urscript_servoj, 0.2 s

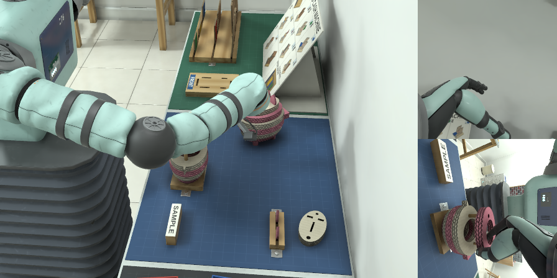R joints 75 29 -72 75 160 -110 -112, 398 4 134, -12 54 -83, -98 -21 1, 6, tips 13 26 105, 13 52 106, 6 37 59. L joints 17 90 23 112 121 -54 78, 459 308 516, 29 -85 -44, -95 -25 -17, 81, tips 13 10 103, 18 -89 104, 3 -89 105. Torso joints 281. Base. Camera 520 -980 877, -8 79 -61, 100 9 -2
servoj([1.3110, 0.5135, -1.2483, 1.3098, 2.7945, -1.9145, -1.9461]) # right
rq_move(235) # right
set_thumb([0.013, 0.026, 0.105]) # right
set_index([0.013, 0.052, 0.106]) # right
set_middle([0.006, 0.037, 0.059]) # right
servoj([0.3004, 1.5656, 0.3991, 1.9549, 2.1152, -0.9368, 1.3550]) # left
rq_move(0) # left
set_thumb([0.013, 0.010, 0.103]) # left
set_index([0.018, -0.089, 0.104]) # left
set_middle([0.003, -0.089, 0.105]) # left
set_torso([0.281])
set_base([0.000, 0.000, 0.0000])

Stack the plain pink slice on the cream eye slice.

servoj([1.3022, 0.5104, -1.2485, 1.3074, 2.7847, -1.9111, -1.9527]) # right
rq_move(255) # right
set_thumb([0.013, 0.029, 0.104]) # right
set_index([0.013, 0.049, 0.105]) # right
